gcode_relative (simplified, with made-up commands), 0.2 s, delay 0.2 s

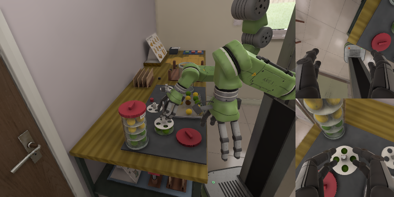R 513 -121 122, 57 2 -82, 5 -100 1, 41, tips 18 -29 147, 18 28 147, -18 29 146, -18 -29 147. L 403 222 246, 0 0 -100, 0 -100 0, 126, tips 18 74 147, 18 -74 147, -18 -74 147, -18 74 147. Base. Camera 646 591 632, -7 -87 -50, -99 13 -8

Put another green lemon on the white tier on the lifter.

T1 G91 G1 X-34.6 Y-1.8 Z2.8 A1.6 B2.7 C-7.1 S46.1
